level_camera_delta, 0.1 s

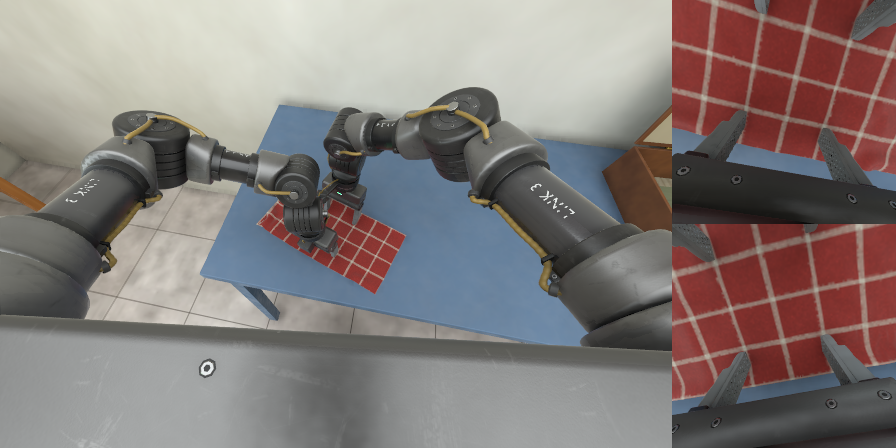R 15 672 425, -6 99 -10, -86 0 51, 84. L -46 671 322, 8 98 15, 86 0 -50, 86. Base. Head 3 60. Camera 696, 0 87 50, 100 0 0

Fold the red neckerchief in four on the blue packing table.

R500502500 L500502500 B500500500
